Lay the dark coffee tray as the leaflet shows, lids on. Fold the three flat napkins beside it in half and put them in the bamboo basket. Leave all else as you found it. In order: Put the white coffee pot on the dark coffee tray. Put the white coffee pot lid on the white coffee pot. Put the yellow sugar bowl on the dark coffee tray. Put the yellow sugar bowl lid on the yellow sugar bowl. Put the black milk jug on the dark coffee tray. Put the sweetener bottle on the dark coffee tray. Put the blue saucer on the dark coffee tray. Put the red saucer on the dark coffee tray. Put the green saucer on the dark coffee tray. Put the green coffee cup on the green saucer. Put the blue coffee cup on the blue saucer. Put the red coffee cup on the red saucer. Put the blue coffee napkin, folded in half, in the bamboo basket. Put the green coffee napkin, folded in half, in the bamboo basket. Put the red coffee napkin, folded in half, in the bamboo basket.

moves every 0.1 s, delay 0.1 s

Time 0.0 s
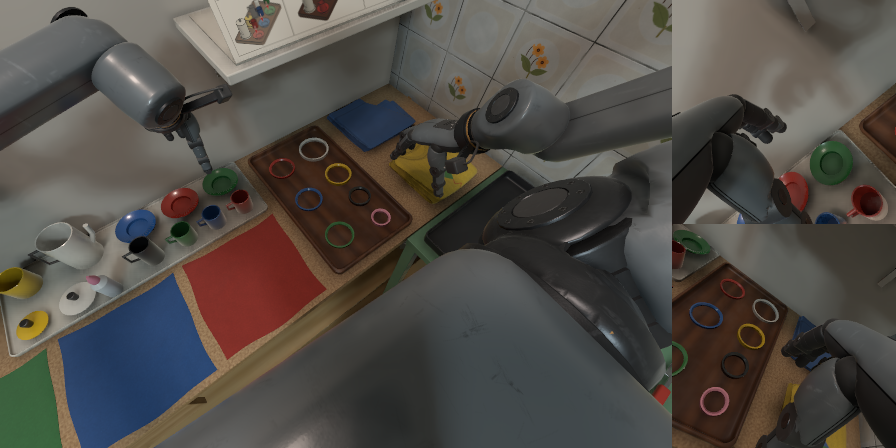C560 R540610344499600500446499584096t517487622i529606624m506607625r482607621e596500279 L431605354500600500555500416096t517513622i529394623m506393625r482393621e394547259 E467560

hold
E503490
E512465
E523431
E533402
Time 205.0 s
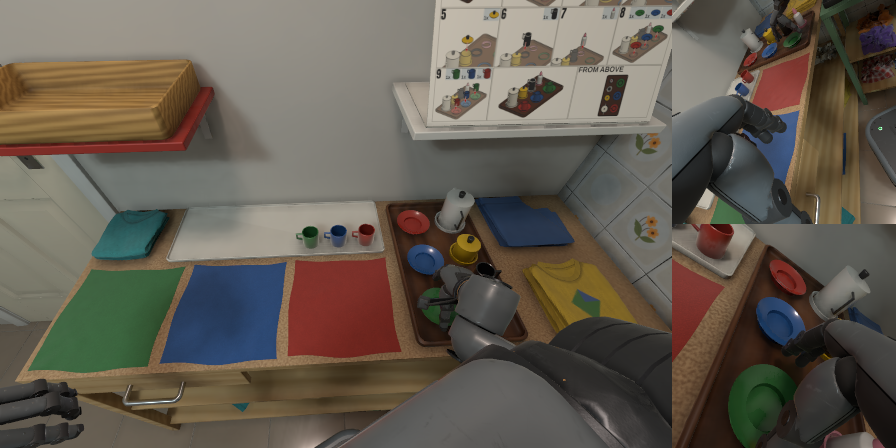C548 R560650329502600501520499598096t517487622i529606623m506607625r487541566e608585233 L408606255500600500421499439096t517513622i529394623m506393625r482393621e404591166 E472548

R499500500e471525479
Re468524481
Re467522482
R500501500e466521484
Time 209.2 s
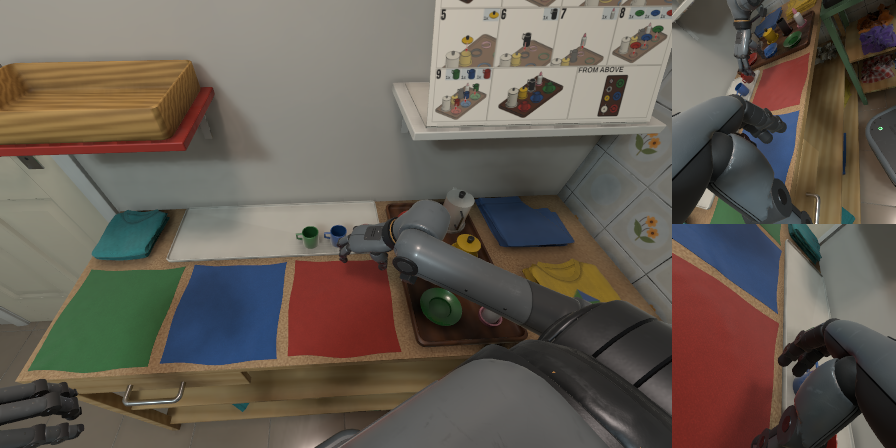C548 R515642351505597522405498531073t517502624i528592625m506592625r487541567e604597275 L408606255500600500421500439096t517513622i529394623m506393625r482393621e404591166 E472548

R482498509502483500500
R482498510502482500500
R482498511502482500500
R482498510502483500500
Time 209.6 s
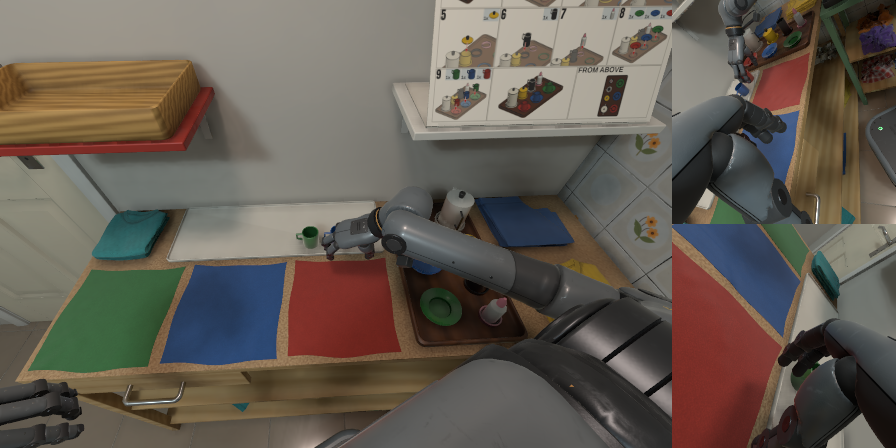C548 R506642356499596526400498501073t517502624i528592625m506592625r487541567e600593291 L408606255500600500421499439096t517513622i529394623m506393625r482393621e404591166 E472548

R481498510502482499500
R480498510502482499500
R481498510502482500500
R481499511502482500500
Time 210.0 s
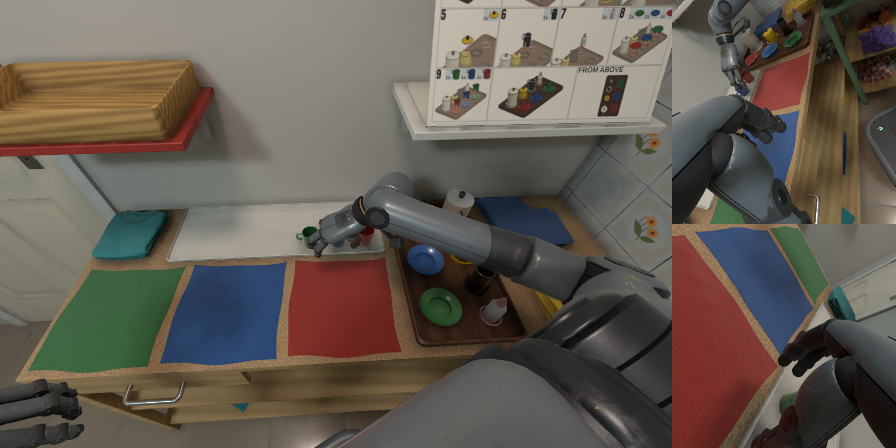C548 R499641360494596528402500478073t517502624i528592625m506592625r487541567e596592299 L408606255500600500421499439096t517513622i529394623m506393625r482393621e404591166 E472548

R482499512503483500500
R484500512503483501500
R486501512502482501500
R488502513502482501500
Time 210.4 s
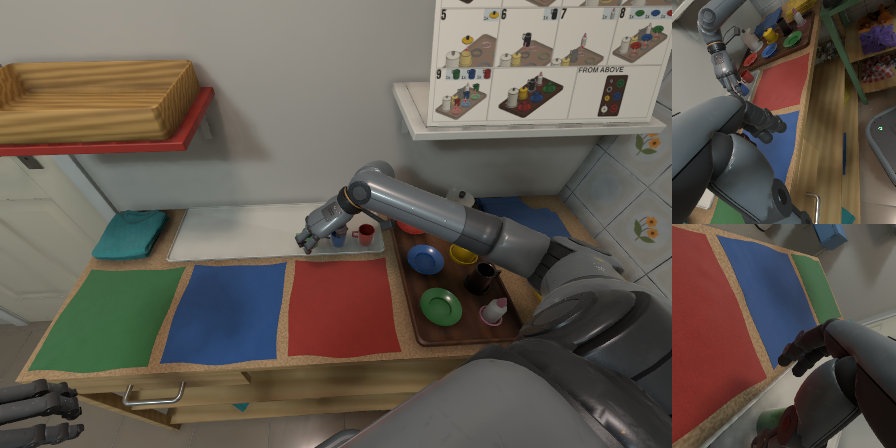C548 R491641365486595529412502453073t517502624i528592625m506592625r487541567e587592308 L408606255500600500421499439096t517513622i529394623m506393625r482393621e404591166 E472548

R488502514502482501500
R489502514502483502500
R489502514503483502500
R490504513503483501500
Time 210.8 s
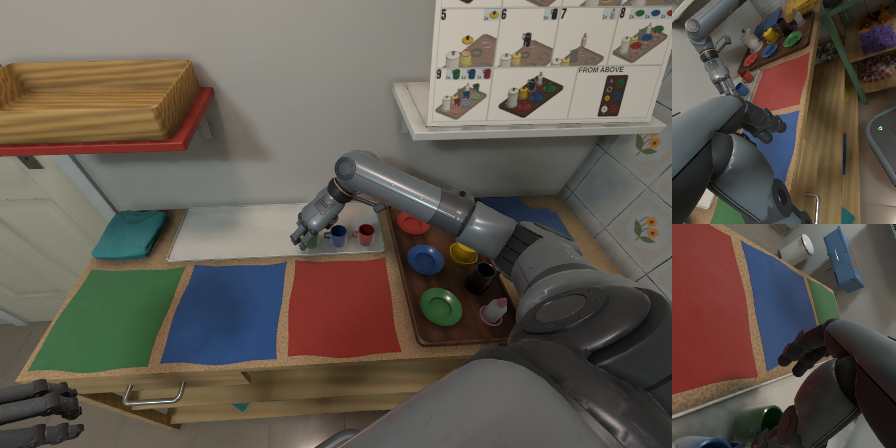C548 R486642371477593527427502432073t517502624i528592625m506592625r487541567e577592316 L408606255500600500421499439096t517513622i529394623m506393625r482393621e404591166 E472548

R491505513502484501500
R494508511501486501500
R497510509500488500500
R498508507500492500500
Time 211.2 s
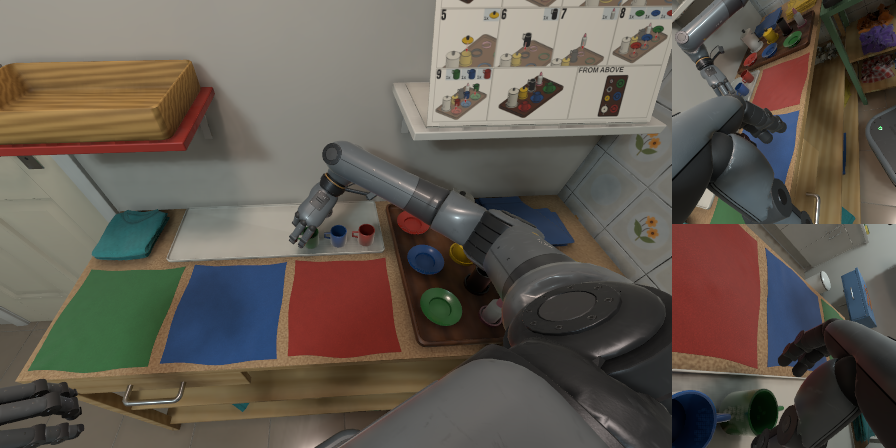C548 R482645376470593523445503417073t517502624i528592625m506592625r487541567e566591321 L408606255500600500421499439096t517513622i529394623m506393625r482393621e404591166 E472548

R499505505501495500500
R500503502
R501501501500499500500
hold
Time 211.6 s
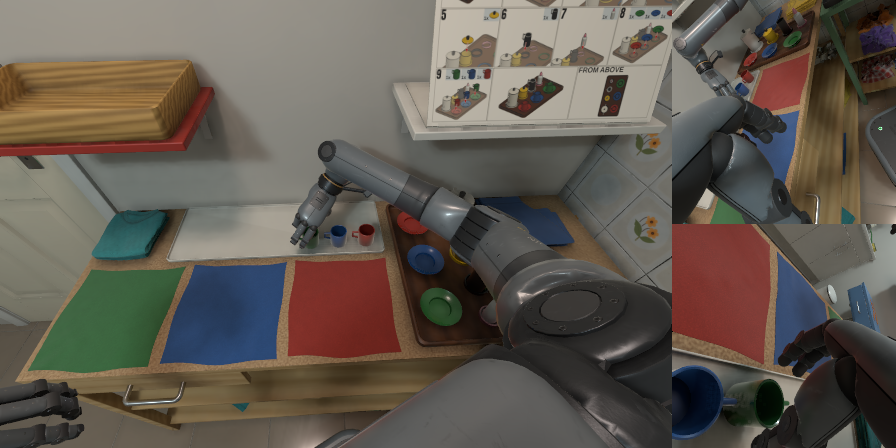C548 R482647378469593521450503413073t517502624i528592625m506592625r487541567e561591323 L408606255500600500421500439096t517513622i529394623m506393625r482393621e404591166 E472548

hold
hold
R500502500
R500505500501501499500
R501506501
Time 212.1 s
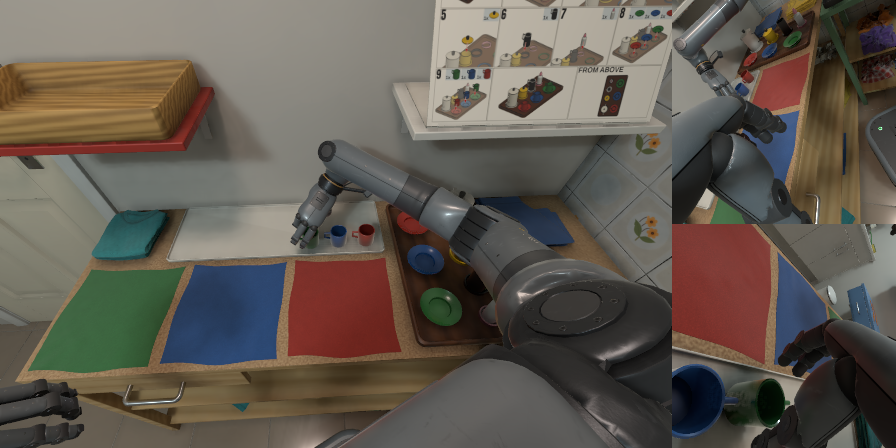C548 R482648379469593521450503413073t517502624i528592625m506592625r487541567e561591323 L408606255500600500421500439096t517513622i529394623m506393625r482393621e404591166 E472548

R501506501
R500506501
R500505500501500500500
R501505500
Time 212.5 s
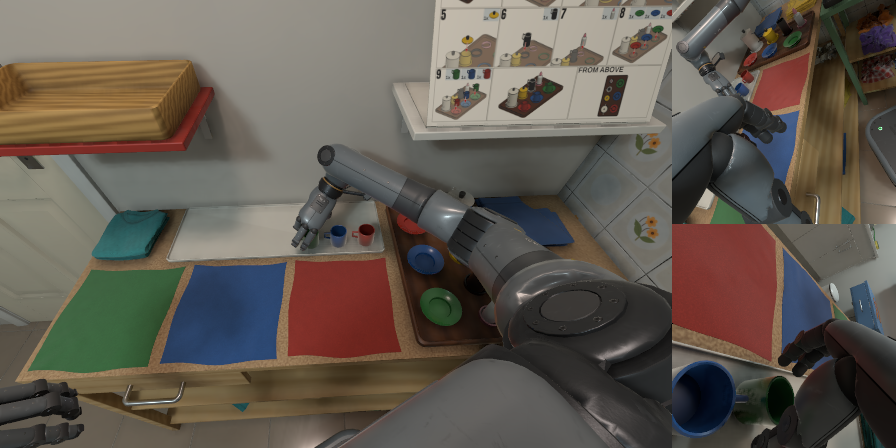C548 R482650379470593522450504414073t517502624i528592625m506592625r487541567e560591323 L408606255500600500421500439096t517513622i529394623m506393625r482393621e404591166 E472548

R501505500501501499500
R500504501
R500502501
hold
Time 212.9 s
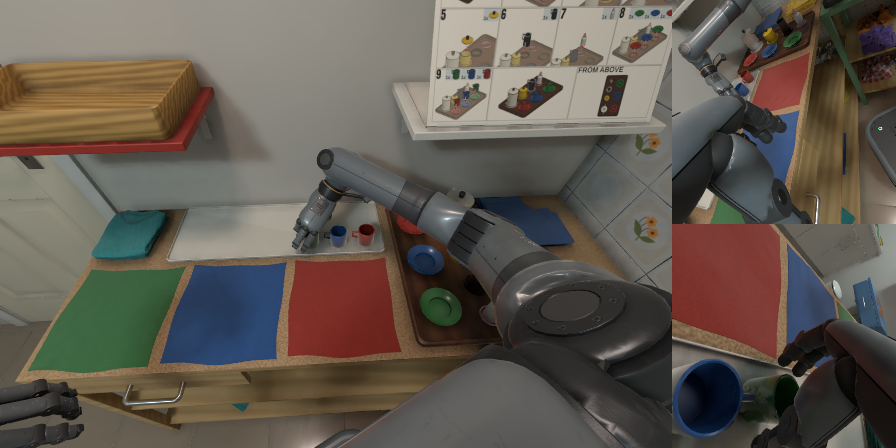C548 R482652379471593524449506414073t517502624i528592625m506592625r487541567e560592323 L408606255500600500421500439096t517513622i529394623m506393625r482393621e404591166 E472548

hold
Rt500501500i500498500m500497500
Rt500507500i499492500m500492500
Rt500510500i499489500m500488500
Rt500510500i499489500m500488500
Rt500510500i499489500m500488500
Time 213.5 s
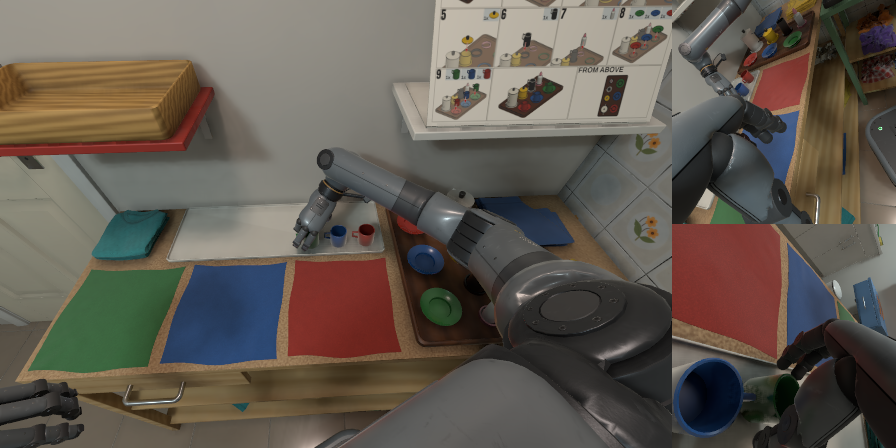C548 R482652379471593524449506414061t517507624i527585625m506585625r487541567e560592323 L408606255500600500421500439096t517513622i529394623m506393625r482393621e404591166 E472548

Rt500509500i499488500m500488500
Rt500509500i499489500m500495500
Rt500501500i500499500m500494500
Rt500503499i500498499m500499499
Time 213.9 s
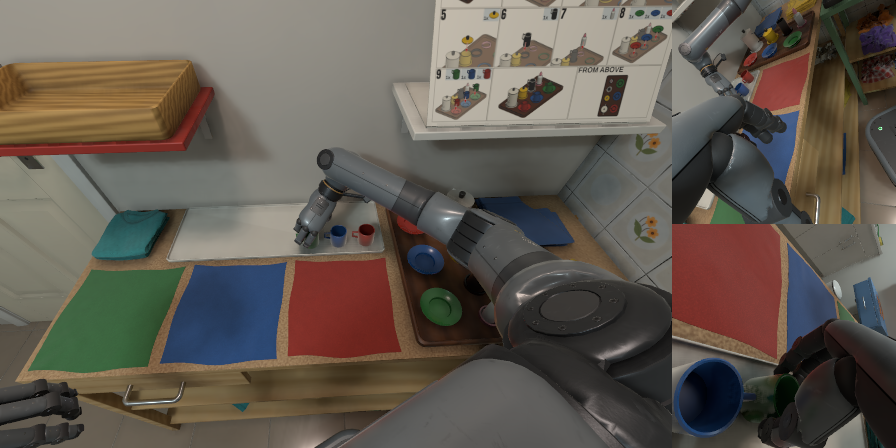C548 R482652379471593524449506414040t517515624i526573625m506572625r487541567e560592323 L408606255500600500421500439096t517513622i529394623m506393625r482393621e404591166 E472548

Rt501508498i500495498m500496498r500500497
Rt501515497i499492498m500495497
Rt501512498i500494499m500495499r500500497
R500500499t501513498i499492499m500494499r500500497
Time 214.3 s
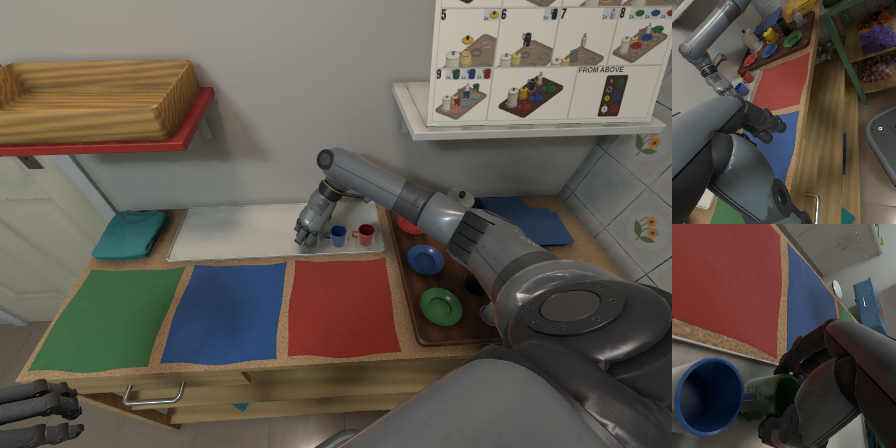C548 R482652379471593524449506414039t517516623i526573624m506571624r487541564e560592323 L408606255500600500421500439096t517513622i529394623m506393625r482393621e404591166 E472548

Rr500500497
Rr500500497
hold
Rr500500497
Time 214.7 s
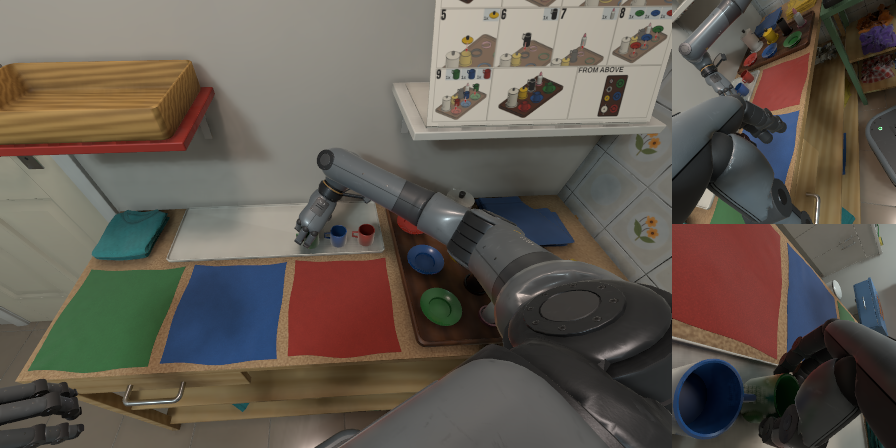C548 R482652379471593524449506414039t517516623i526572625m506570625r487541561e560592323 L408606255500600500421500439096t517513622i529394623m506393625r482393621e404591166 E472548

R500499500
R500493500
R500486499500501500500r500501498
R502483492500506500500
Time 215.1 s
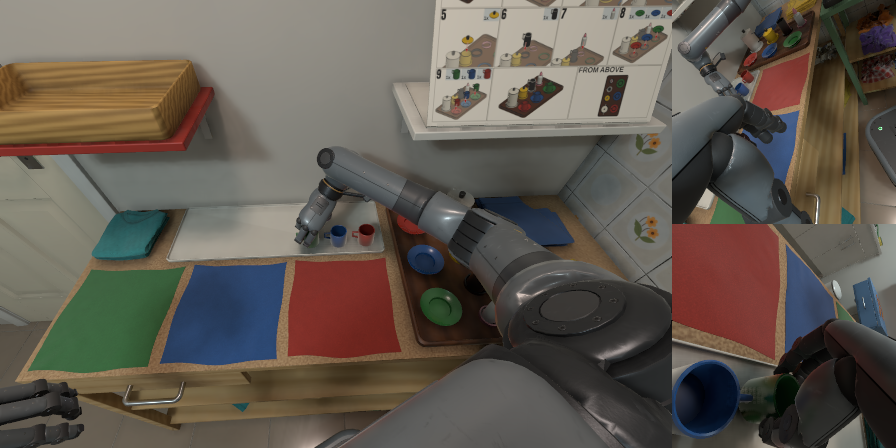C548 R482649379471593524449506414039t517516623i526572625m506570625r487541558e561591323 L408606255500600500421500439096t517513622i529394623m506393625r482393621e404591166 E472548

R503485483499511500500
R505491476499515500500t501513498r500501499e534503485
R505495473499517501500e535503482
R505498474499518501500t501515498i499491498m500493498
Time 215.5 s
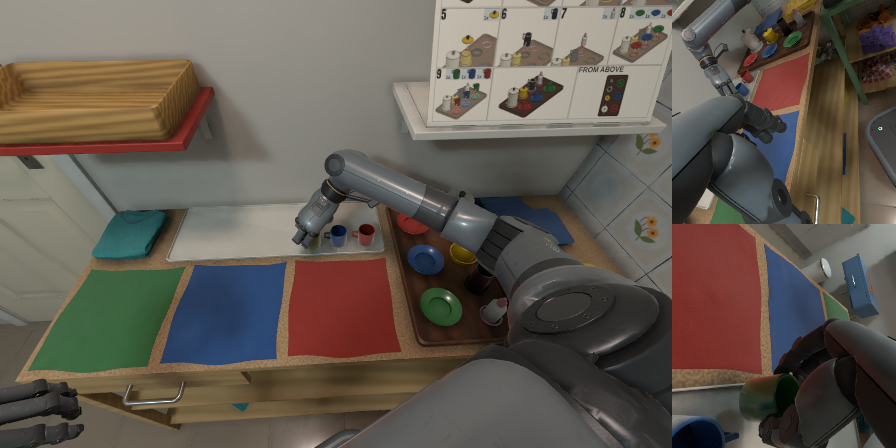C548 R484645370476593529432505427039t517516623i526572625m506570625r486542556e575592317 L408605255500600500421500439096t517513622i529394623m506393625r482393621e403591166 E472548

R505498477499518501500
R507499481499518500500
R509499484499518500500m500494498
R510499487500518500500
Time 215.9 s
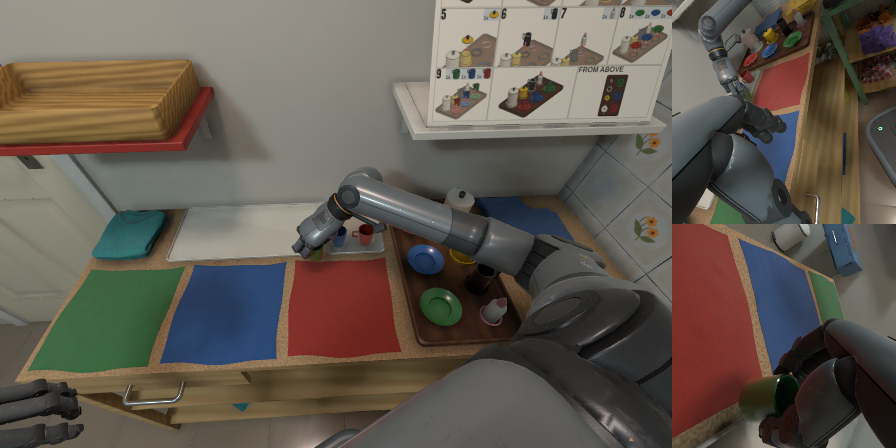C548 R487644361483593533415503448038t517516623i526572625m506570624r486542556e586593308 L408606255500600500421500439096t517513622i529394623m506393625r482393621e404591166 E472548

R512499490500518500500
R512499492500517500500
R512499493500517500500
R512499494500518499500
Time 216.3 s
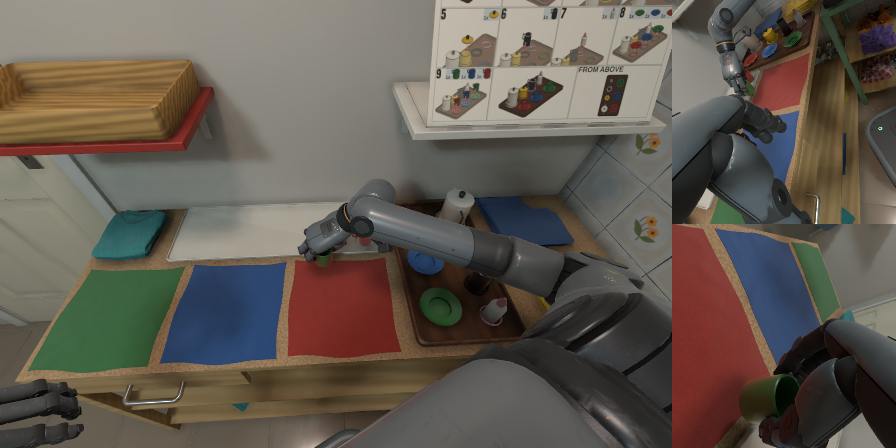C548 R492644358491593536405503469038t517516623i526572625m506570624r486542556e591593303 L408605255500600500421500439096t517513622i529394623m506393625r482393621e403591166 E472548

R513500494500518499500
R512500494500518500500
R512499494500518500500
R513499494500518499500
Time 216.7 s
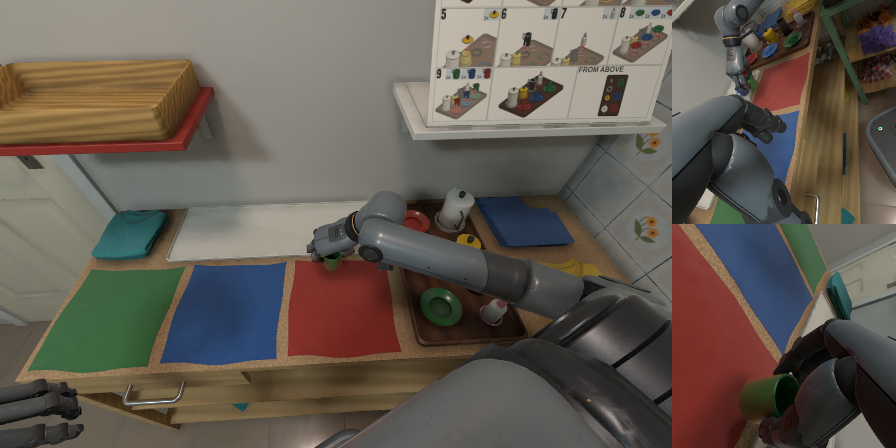C548 R498643355502593537400503499038t517516623i526572625m506570624r486542556e596597292 L408606255500600500421500439096t517513622i529394623m506393625r482393621e404591166 E472548

R513500494500518499500
R513500494500518500500e498515476
R513499494500518500500e497514475
R514499494500518499500e496512477
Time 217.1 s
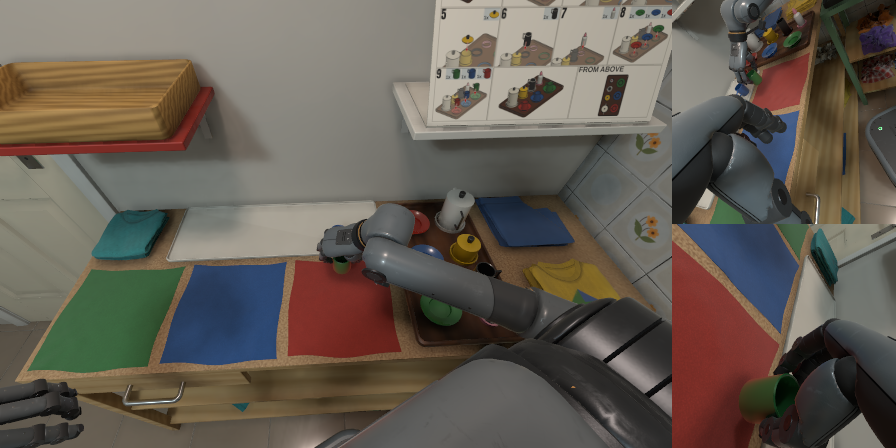C548 R503643353510593535403503522038t517516623i526572625m506570624r486542556e596601284 L408605255500600500421500439096t517513622i529394623m506393625r482393621e404591166 E472548

R514499495501517499500e496511479
R515500495500517499500
R515499495500518499500
R515499496500518499500
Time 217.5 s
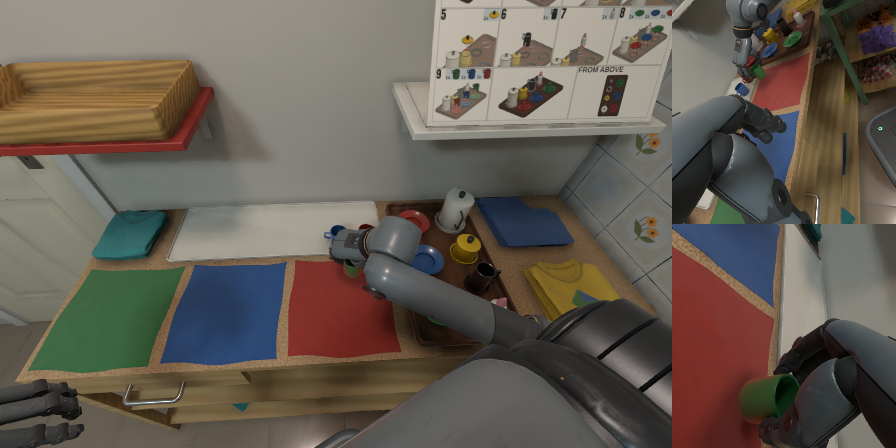C548 R510643351520593531412503547038t517516623i526572625m506570624r486542556e595606275 L408606255500600500421500439096t517513622i529394623m506393625r482393621e404591166 E472548

R516500495500518499500
R517499496500518499500
R517499496500517500500
R517499496500517500500
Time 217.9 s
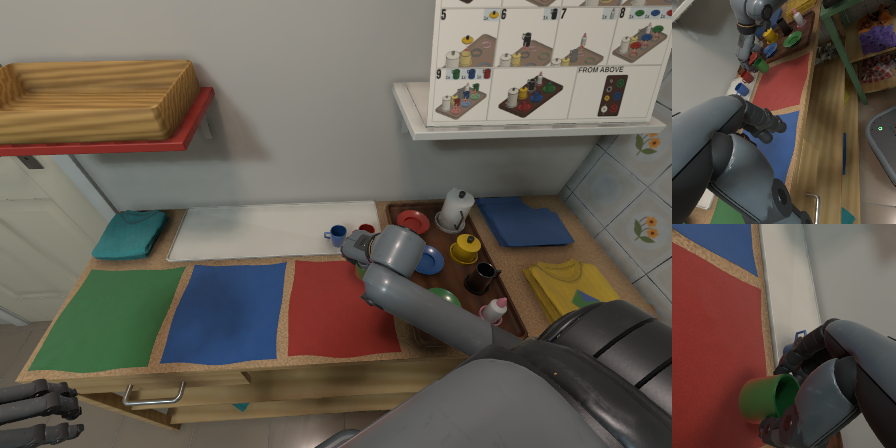C548 R517642349527593525428503569038t517516623i526572625m506570624r486542556e592610267 L408606255500600500421500439096t517513622i529394623m506393625r482393621e404591166 E472548

R517499496500518499500
R517499496500518499500
R516499497500517499500
R516499497500518499500
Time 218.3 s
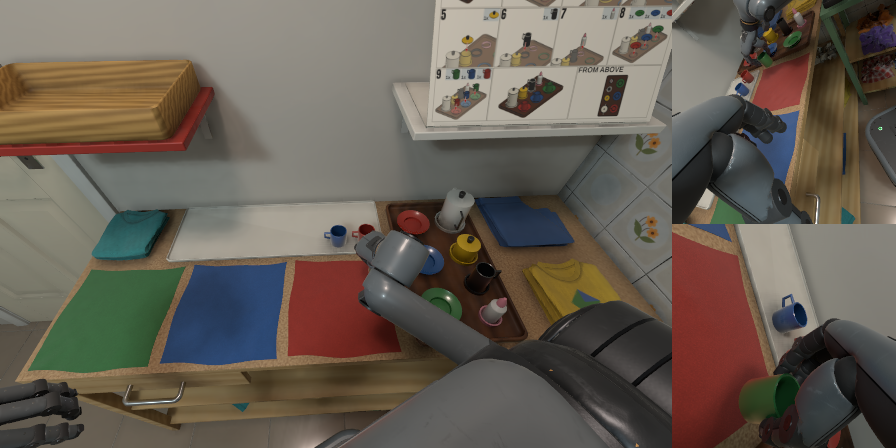C548 R525642347533593516449503586038t517516623i526572625m506570624r486542556e589612261 L408606255500600500421500439096t517513622i529394623m506393625r482393621e404591166 E472548

R517500497500518499500
R517499496500518499500
R518499496500518499500
R518499496500517499500
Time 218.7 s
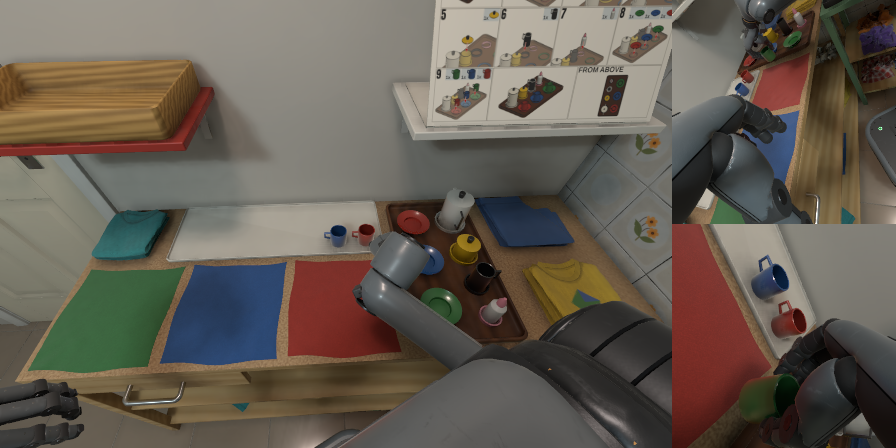C548 R533642345536593507474503596038t517516623i526572625m506570624r486542556e585615257 L408606255500600500421499439096t517513622i529394623m506393625r482393621e404591166 E472548

R519499495500517499500
R519499494500518500500
R520500492500518500500
R521500490501518499500
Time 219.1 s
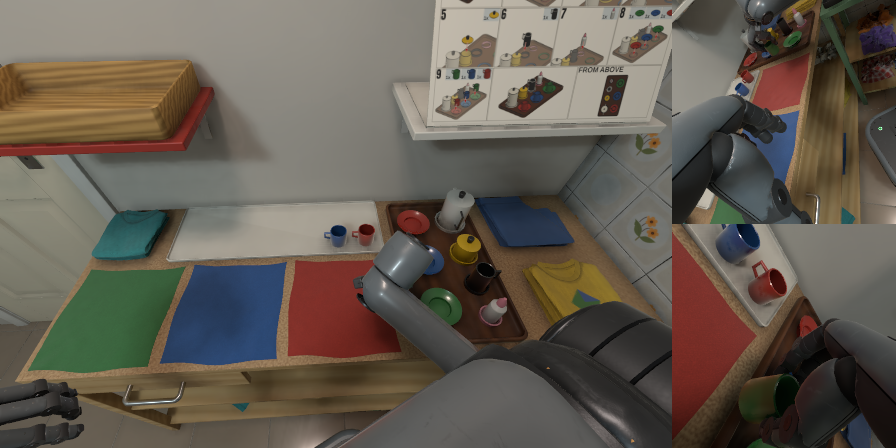C548 R541641342536593497500503600038t517516623i526572625m506570624r486542556e582617253 L408606255500600500421499439096t517513622i529394623m506393625r482393621e404591166 E472548

R522499489501518499500
R522499488500517499500
R523499487500517500500
R522500486501517500500
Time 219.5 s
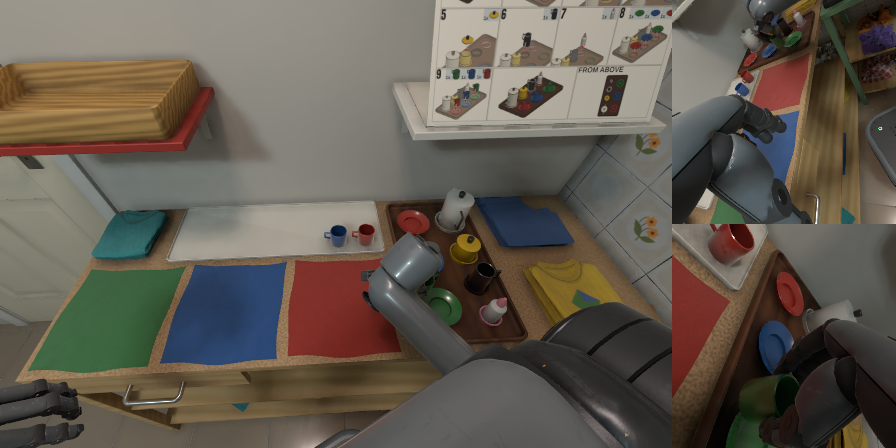C548 R552641336534593488529502596038t517516623i526572625m506570624r486542556e578617246 L408606255500600500421500439096t517513622i529394623m506393625r482393621e404591166 E472548

R521501487501517499500
R518504489500514499500t503515498
R514507491500511500500
R509508493500508500500e499499494
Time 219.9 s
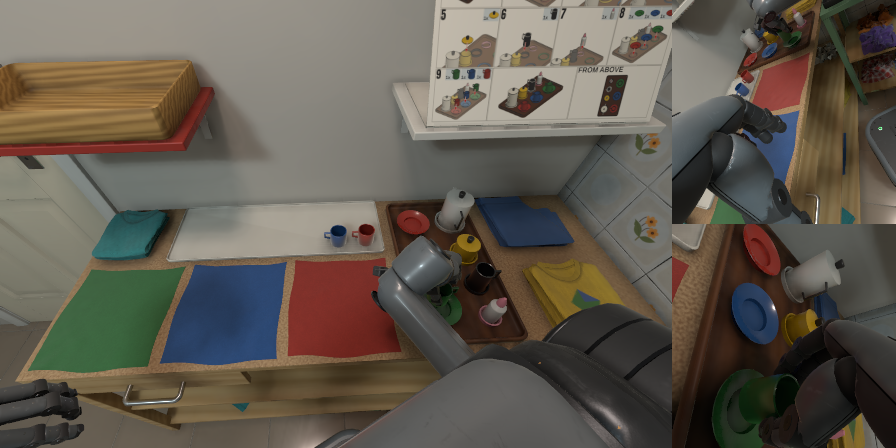C548 R560643331530593482549501587038t518516623i526572625m506570624r486542556e576617241 L408606255500600500421500439096t517513622i529394623m506393625r482393621e404591166 E472548

R506506495500506499500e501499497
R503503497
hold
Rt500515498
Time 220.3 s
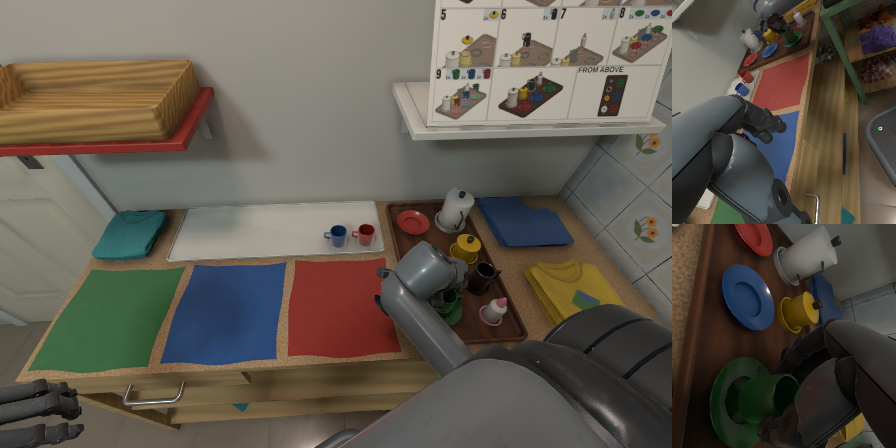C548 R561645330530593480554501584038t518516623i526572625m506570624r486542556e576617240 L408606255500600500421499439096t517513622i529394623m506393625r482393621e404591166 E472548

hold
hold
R500501501
R500503501500500501500
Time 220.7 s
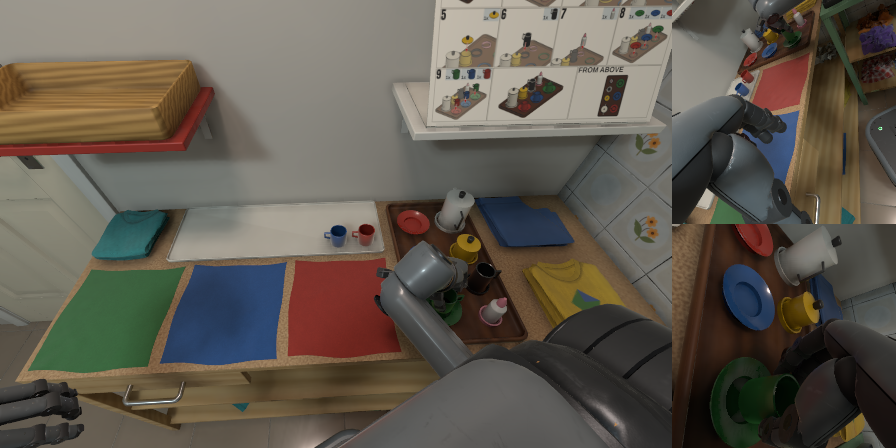C548 R561645330530593480554501584038t517516623i526572625m506570624r486542556e576617240 L408606255500600500421500439096t517513622i529394623m506393625r482393621e404591166 E472548

R500505500
R501505500
R501505500
R500506500
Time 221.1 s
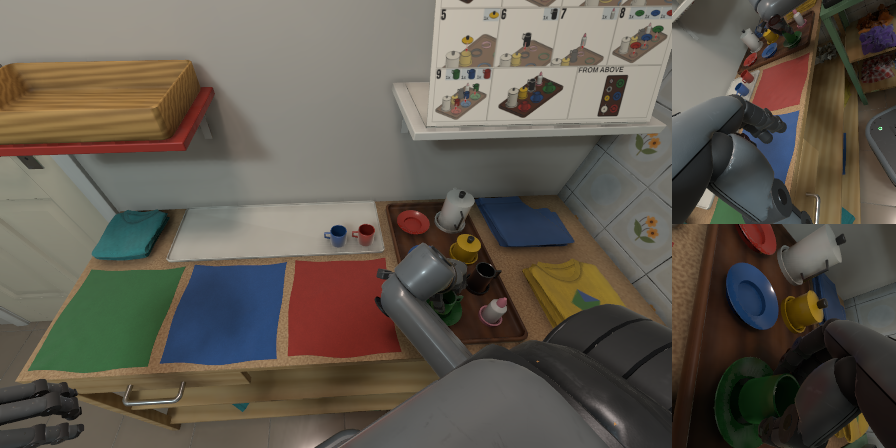C548 R561647330529593480553501584038t517516623i526572625m506570624r486542556e576617240 L408606255500600500421500439096t517513622i529394623m506393625r482393621e404591166 E472548

R500506500501500501500
R500505500
R500505500
R500506500
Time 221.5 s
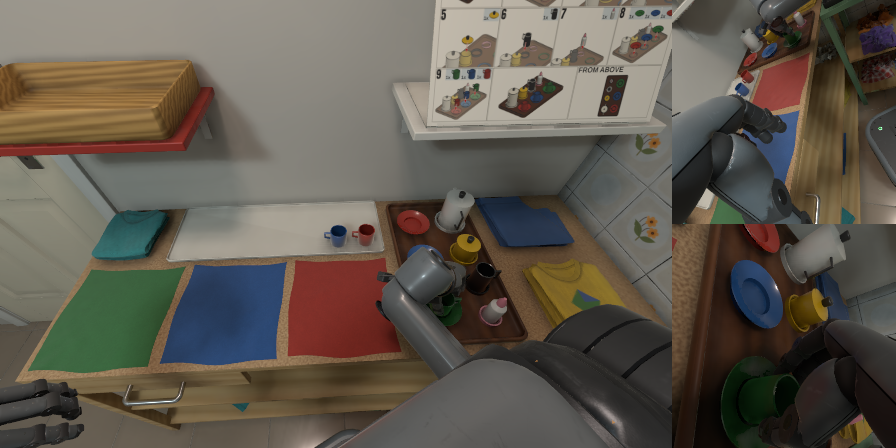C548 R561650330529594481553501585038t517516623i526572625m506570624r486542556e576617239 L408606255500600500421500439096t517513622i529394623m506393625r482393621e404591166 E472548

R500505500
R500504500
R500500500
hold
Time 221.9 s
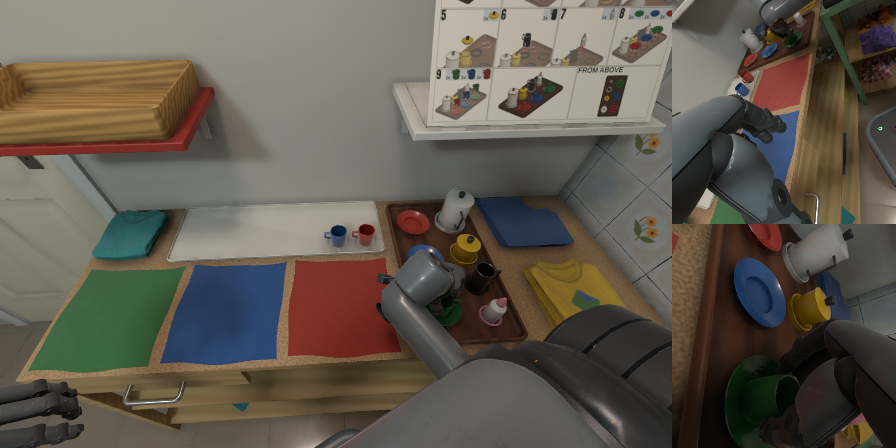C548 R561651330529594481553501585038t517516623i526572625m506570624r486542556e576617239 L408606255500600500421500439096t517513622i529394623m506393625r482393621e404591166 E472548

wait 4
Rt502511499i500494499m500496499
Rt500503500i500498500m500499500
Rt500499500i500501500m500501500
Rt500499500i500501500m500501500
Rt500498500i500502500m500502500
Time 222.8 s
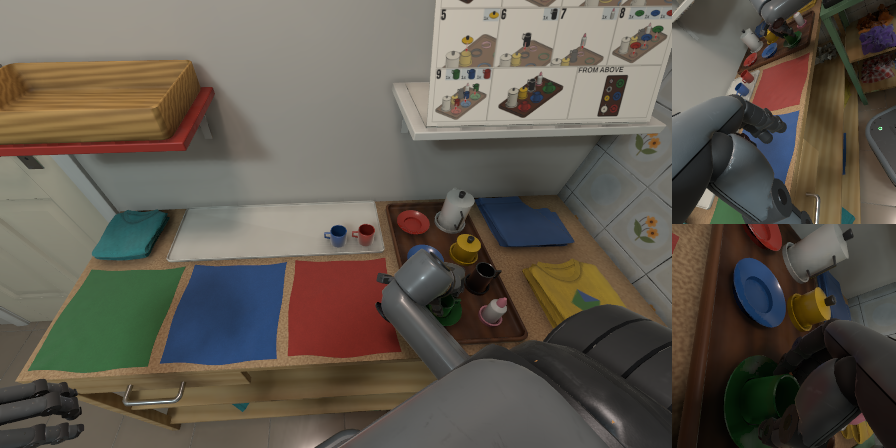C548 R561651330529594481553501585041t517514624i526573625m506571625r486542556e576617239 L408606255500600500421500439096t517513622i529394623m506393625r482393621e404591166 E472548

Rt500498500i500503500m500503500
Rt500494500i501508500m500509500r500499502
Rt500490500i501512500m500514500r500499505
Rt500492500i501511500m500513500r500498508
Rt500497500
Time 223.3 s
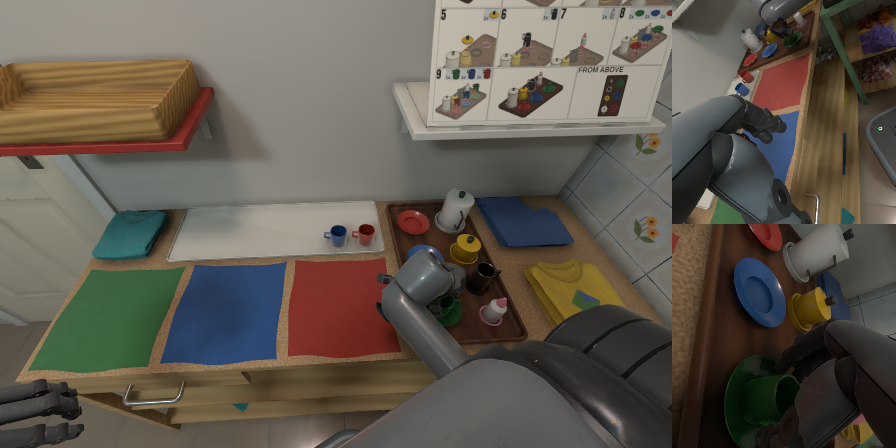C548 R561651330529594481553501585063t516505624i527585625m506585625r487541561e576617239 L408606255500600500421500439096t517513622i529394623m506393625r482393621e404591166 E472548

Rr500499505
Ri500501500r500500503
hold
hold
R500491500t500497500i500504500m500504500
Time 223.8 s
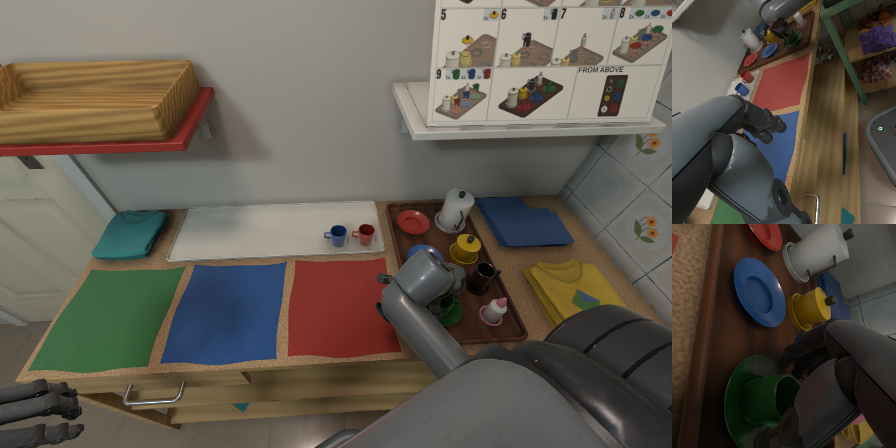C548 R561651330529594481553501585066t516505624i527587625m506588625r487540566e576617239 L408606255500600500421500439096t517513622i529394623m506393625r482393621e404591166 E472548

R498483501t500496500
R490478505499497499500m500504500
R481478511498492499500
R471487518497487498500i500501500
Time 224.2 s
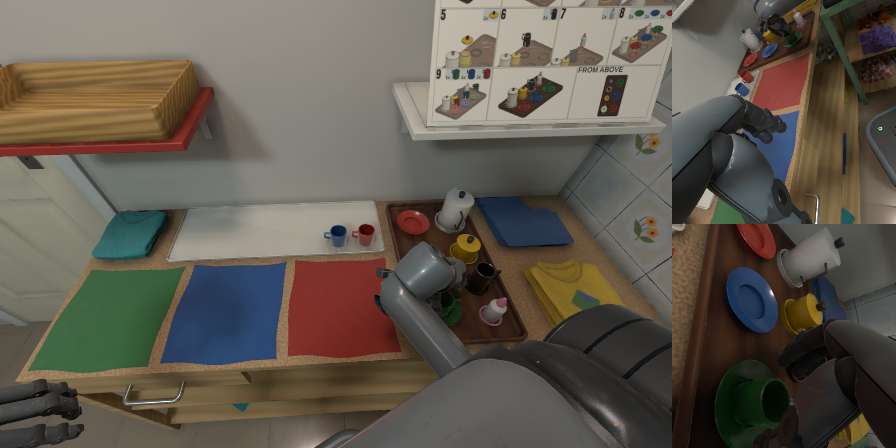C548 R560645331529594481552501585072t516502624i528591625m506591625r487540566e575618241 L408606255500600500421500439096t517513622i529394623m506393625r482393621e404591166 E472548

R464498523497484498500
R463503523496482499500
R463503522496482500500e495504531
R466502519496482500500
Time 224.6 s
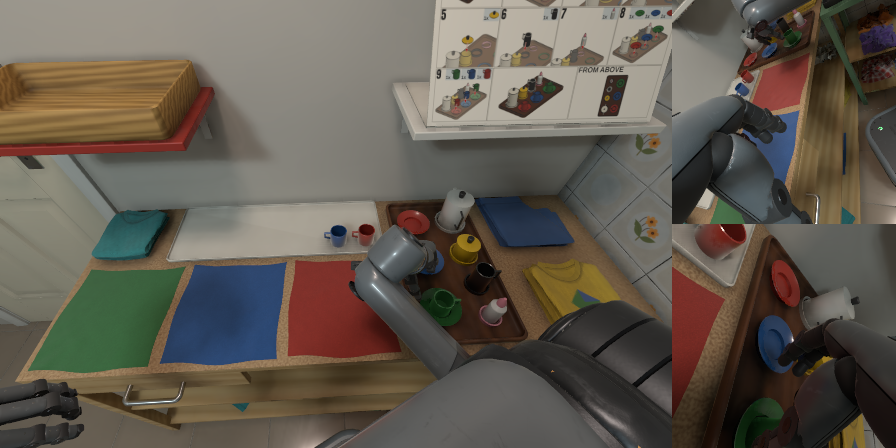C548 R546642339536592484532504595074t516502624i528592625m506592625r487540566e572621254 L408606255500600500421499439096t517513622i529394623m506393625r482393621e404591166 E472548

R469501517496482501500
R472500515495482503500
R474498514495482503500
R476498513495483503500
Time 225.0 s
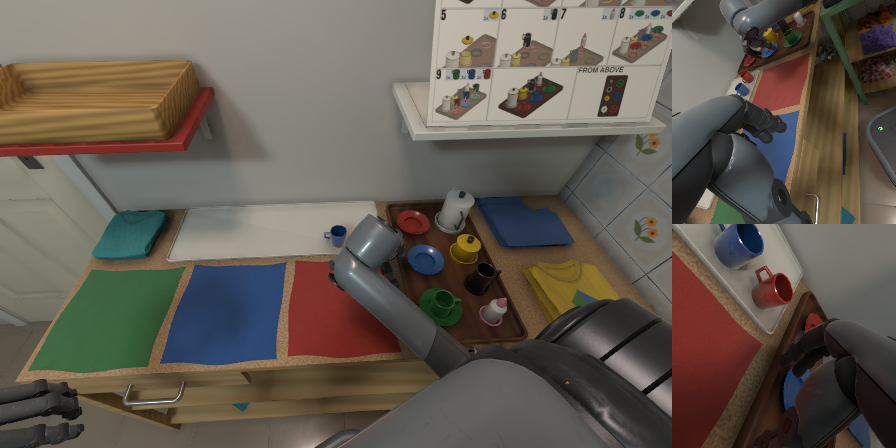C548 R532642347539591488505511599074t516501624i528592625m506592625r487540566e570622265 L408606255500600500421500439096t517513622i529394623m506393625r482393621e404591166 E472548

R476499513495483504500
R476499513495483504500
R476498512495483503500
R476498512495483503500
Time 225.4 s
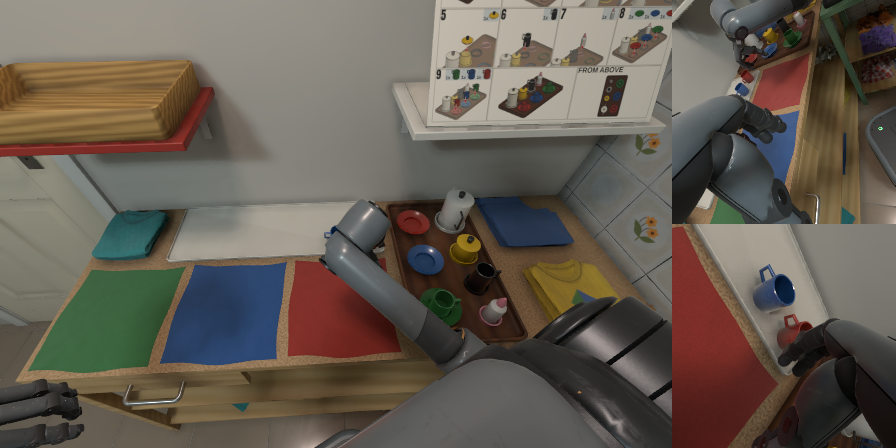C548 R520642354539592491476520595074t516501624i528592625m506592625r487540566e566622275 L408606255500600500421500439096t517513622i529394623m506393625r482393621e404591166 E472548

R476498513494483504500
R477499513494483504500
R478499512495482503500
R482499510497482503500
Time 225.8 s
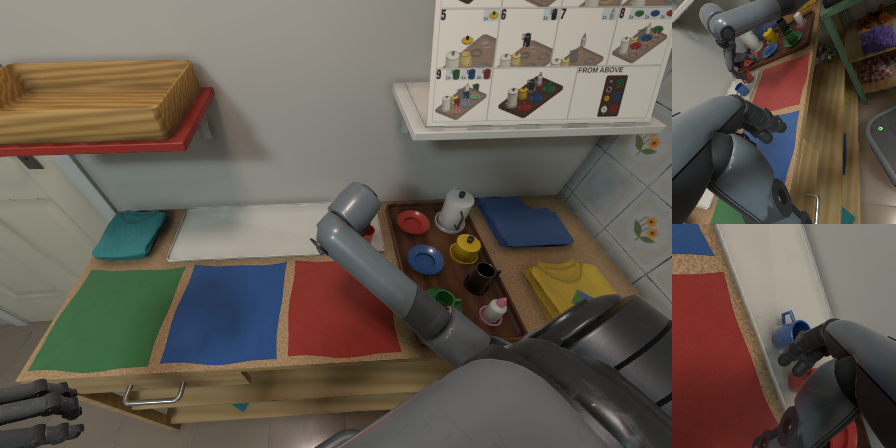C548 R511641359537593492455525585074t516501624i528592625m506592625r487540566e563621282 L408606255500600500421500439096t517513622i529394623m506393625r482393621e404591166 E472548

R487499509499482503500
R492500507501482503500
R495501506501482503500
R496500505501482504500
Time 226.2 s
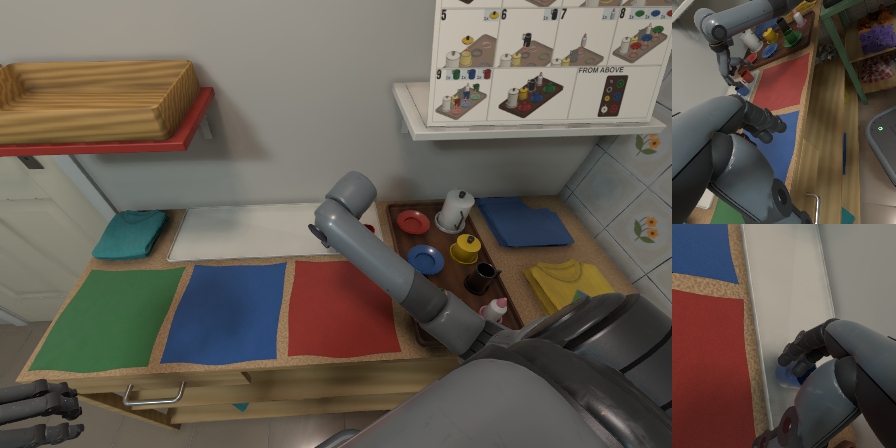C548 R505641363536593500432526569074t516501624i528592625m506592625r487540566e563619287 L408606255500600500421500439096t517513622i529394623m506393625r482393621e404591166 E472548

R497500505501483504500
R498501504502483503500
R499501504502482503500
R499500504502482503500
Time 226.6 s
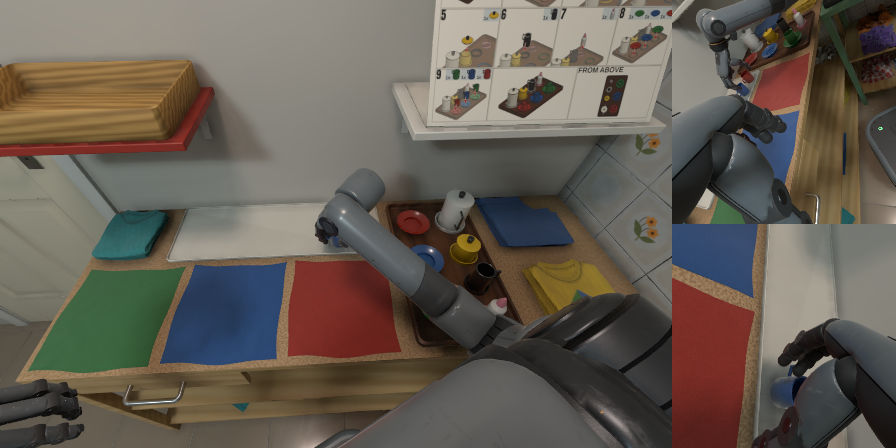C548 R503641365530595511415521549074t516501624i528592625m506592625r487540566e567617288 L408606255500600500421500439096t517513622i529394623m506393625r482393621e404591166 E472548

R499500504502482503500
R500501504502482503500
R500501504502482503500
R500500504502482503500
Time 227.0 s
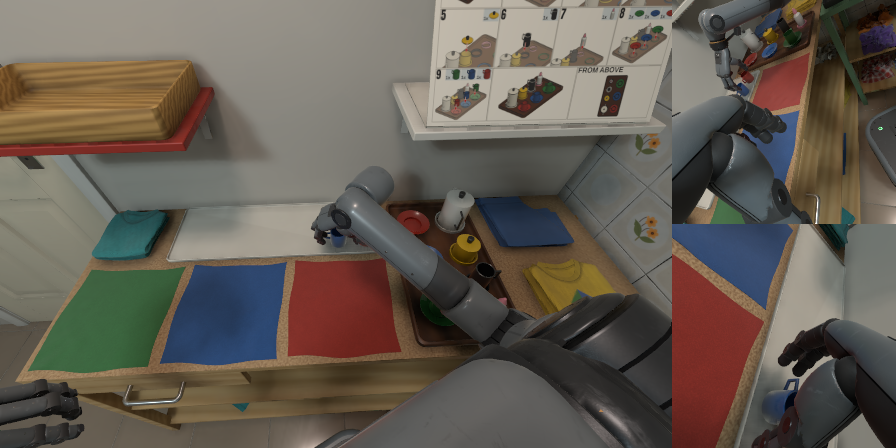C548 R502642368521595522404517521074t516501624i528592625m506592625r487540566e573614291 L408606255500600500421500439096t517513622i529394623m506393625r482393621e404591166 E472548

R500500504502483503500
R500501504502483503500
R500501505503482504500
R500500504503482504500
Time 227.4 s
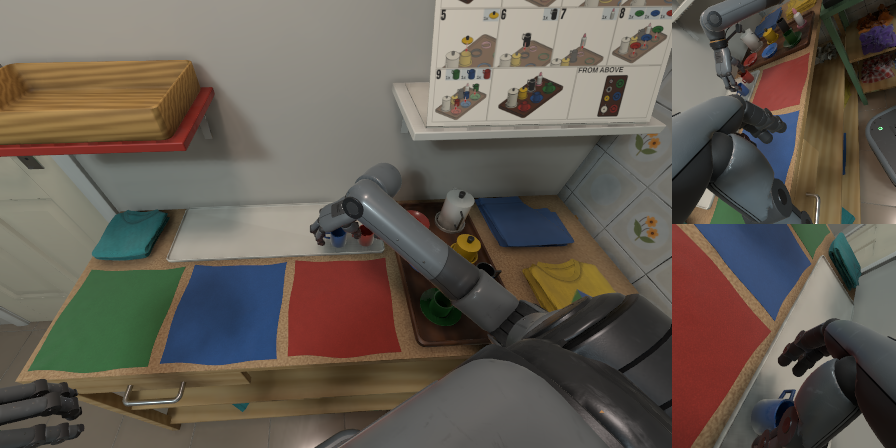C548 R502642369512595529401513499074t516501624i528592625m506592625r487540566e575612293 L408606255500600500421500439096t517513622i529394623m506393625r482393621e404591166 E472548

R500501504502482503500
R500501504502482503500
R500500505502482503500
R500500505502482503500
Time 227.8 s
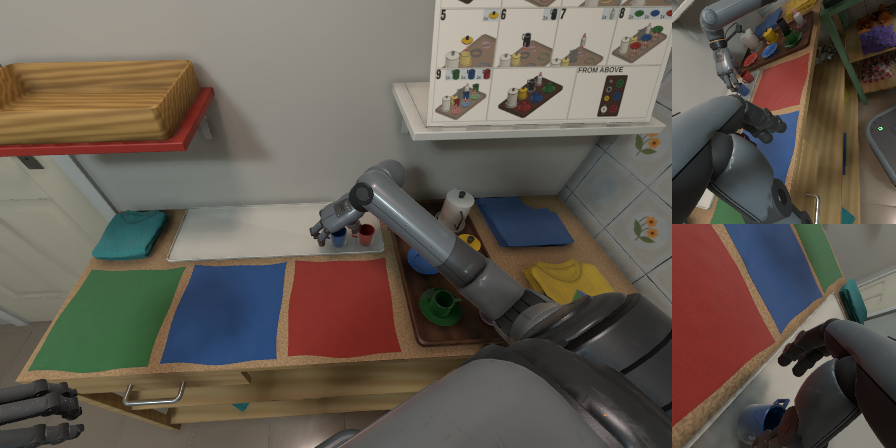C548 R501642371499594534405509472074t516501624i528592625m506592625r487540566e577609296 L408606255500600500421500439096t517513622i529394623m506393625r482393621e404591166 E472548

R500501505502482503500
R500501505502483503500
R499501505502483502500
R500501506502482502500
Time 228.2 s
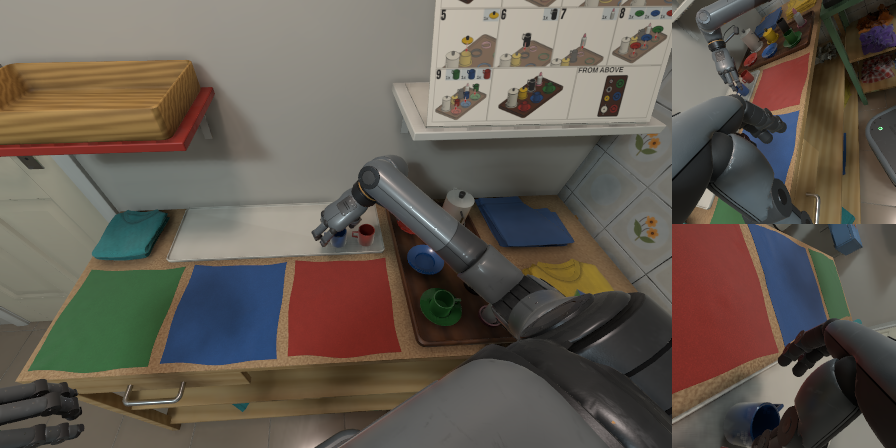C548 R501643374486593535415507448074t516501624i528592625m506592625r487540566e577607301 L408606255500600500421500439096t517513622i529394623m506393625r482393621e404591166 E472548

R500502506502482503500
R501504507502482503500
R501507508502483502500
R502509509501486501500
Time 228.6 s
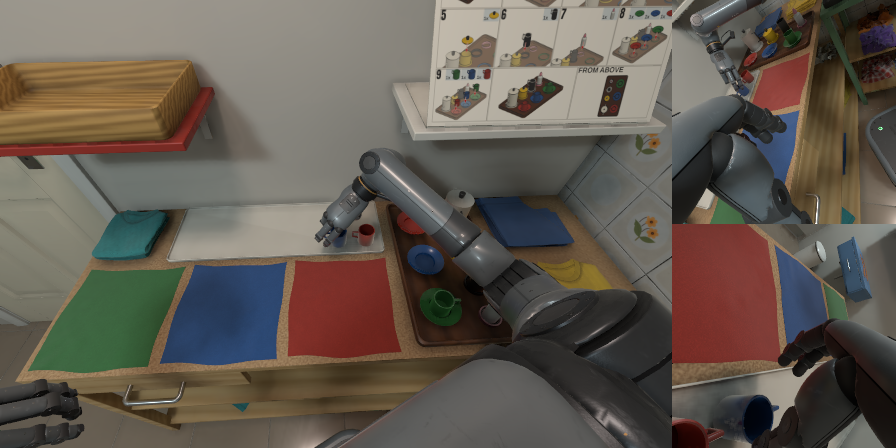C548 R500644376474591532432506427074t516501624i528592625m506592625r487540566e574604307 L408606255500600500421500439096t517513622i529394623m506393625r482393621e404591166 E472548

R503510508500489500500
R503509507500492500500
R502506505500494500500
R501503502
